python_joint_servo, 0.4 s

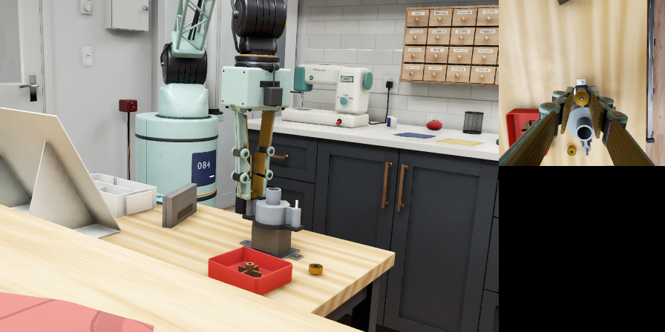R joints 36 44 95 0 41 -23, 694 -492 948, 0 0 -100, 22 98 0, 30. Torso joints 153. Camera 1314 -1351 1196, -58 79 -19, 80 60 4
arm.servo_j([0.637, 0.776, 1.657, -0.005, 0.712, -0.409])
arm.gripper.move(0.030)
torso.move(0.153)

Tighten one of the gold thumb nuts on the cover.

arm.servo_j([0.637, 0.774, 1.660, -0.004, 0.707, -1.094])
